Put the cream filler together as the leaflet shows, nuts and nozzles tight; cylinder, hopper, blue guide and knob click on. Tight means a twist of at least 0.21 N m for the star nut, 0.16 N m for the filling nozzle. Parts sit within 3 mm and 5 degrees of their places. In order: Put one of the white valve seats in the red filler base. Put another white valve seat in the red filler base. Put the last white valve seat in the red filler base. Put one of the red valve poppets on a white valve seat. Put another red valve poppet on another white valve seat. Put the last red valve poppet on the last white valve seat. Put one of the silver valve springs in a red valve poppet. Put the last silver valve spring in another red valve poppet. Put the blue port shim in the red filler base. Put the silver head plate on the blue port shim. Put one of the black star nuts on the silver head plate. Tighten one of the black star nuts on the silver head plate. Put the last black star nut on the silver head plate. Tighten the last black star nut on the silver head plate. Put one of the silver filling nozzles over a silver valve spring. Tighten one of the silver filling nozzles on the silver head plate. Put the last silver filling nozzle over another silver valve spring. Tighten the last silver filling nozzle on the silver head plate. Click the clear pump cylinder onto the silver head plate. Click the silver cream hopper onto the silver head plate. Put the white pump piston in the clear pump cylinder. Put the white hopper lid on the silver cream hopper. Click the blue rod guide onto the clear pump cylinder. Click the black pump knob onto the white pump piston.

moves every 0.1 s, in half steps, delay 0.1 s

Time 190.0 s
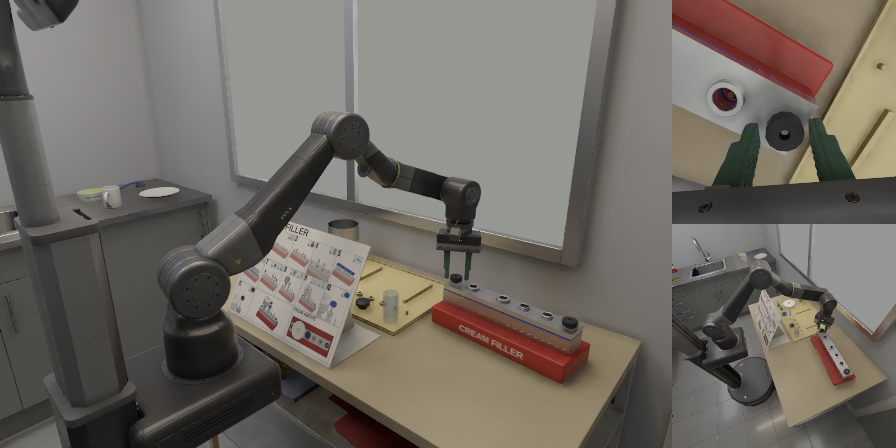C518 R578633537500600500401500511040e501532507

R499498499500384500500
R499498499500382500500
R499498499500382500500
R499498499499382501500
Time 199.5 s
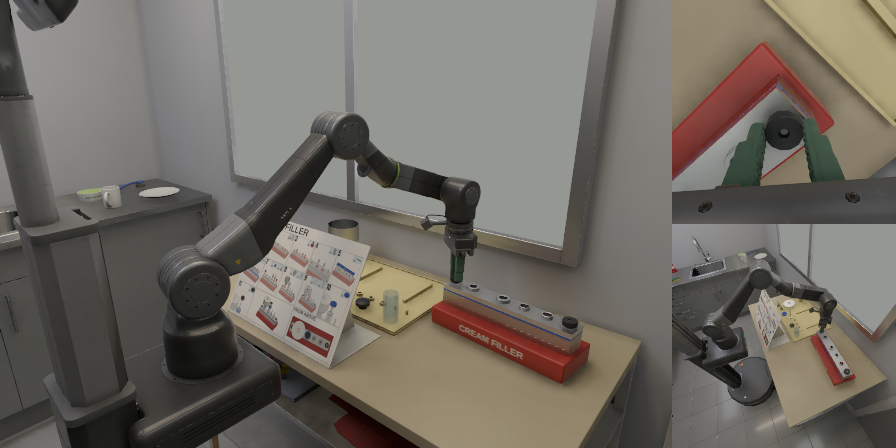C518 R578633537500600500496500600030e501532507

hold
R499500499500514500500
R499500499500540500500
R499500499500570500500
R499500499500596500500
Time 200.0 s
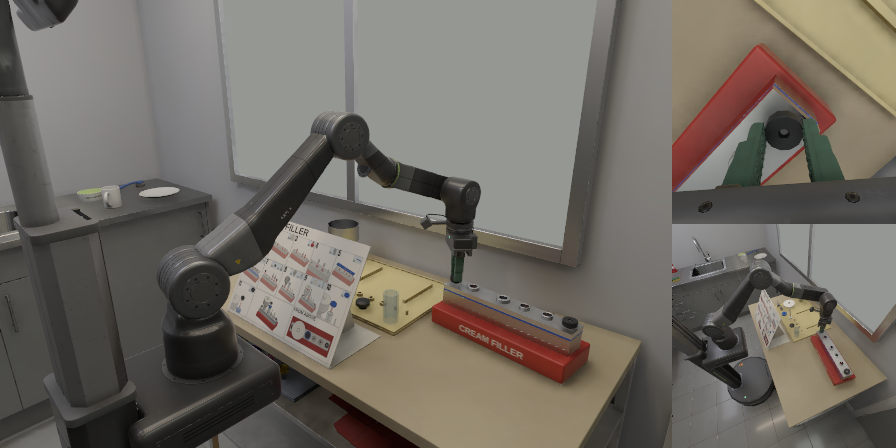C518 R578633537500600500516500599030e501532507

R499500499501612499500
R499500499501618499500
R499500499501618499500
R499500499501618499500
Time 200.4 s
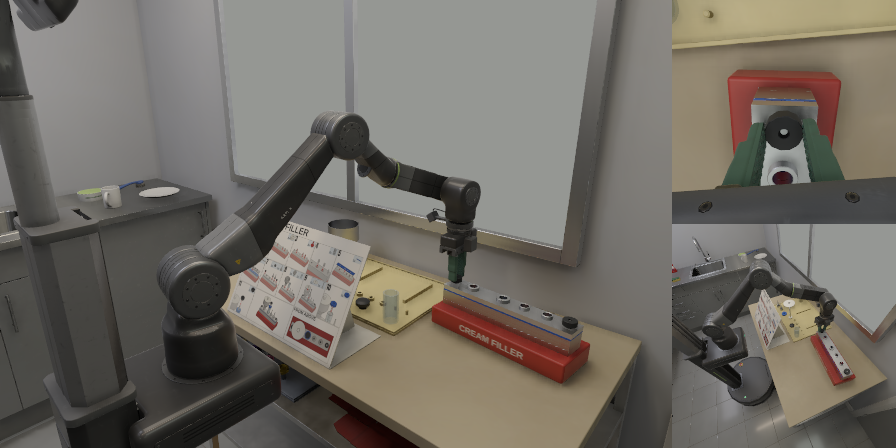C518 R578633537500600500583500556030e501532507

R499500499501618499500
R499500499501618499500
R499500499501618499500
R499500499500618500500
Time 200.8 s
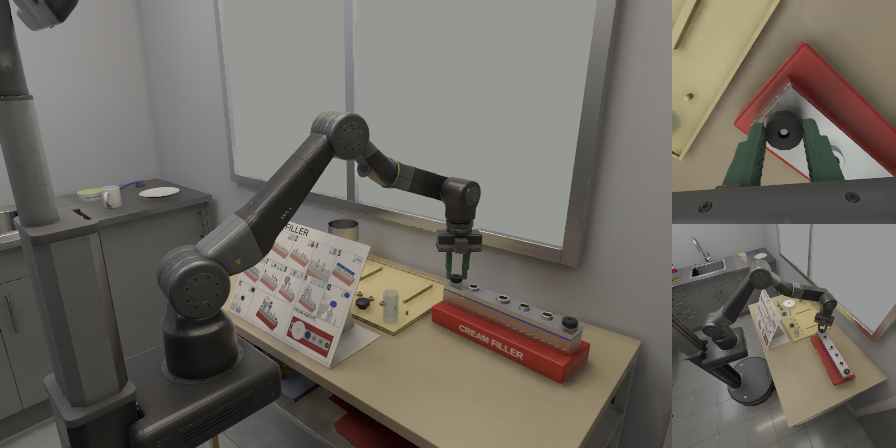C518 R578633537500600500596500473030e501532507

R499500499500618500500
R499500499500618500500
R499500499500618500500
R499500499500618500500
